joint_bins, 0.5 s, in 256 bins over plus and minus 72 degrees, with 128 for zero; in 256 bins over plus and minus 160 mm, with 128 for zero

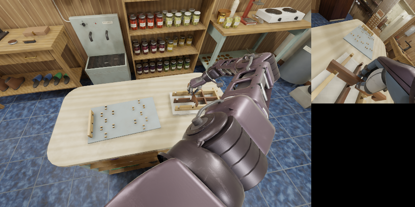R joints 26 86 -74 54 163 -61 -118, 288 -554 108, 0 0 -100, 65 76 0, 3, tips 12 31 105, 21 45 106, 5 47 105, -9 34 49, -17 32 45. Torso joints 809. Base. Head -44 55. Camera 102 -55 679, 41 -40 -82, -70 -72 0

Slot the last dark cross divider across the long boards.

126 129 128 130 132 131 128 0 128 128 128 128 128 128 128 128 128 128 128 128 128 128 128 128 128 128 128 128 128
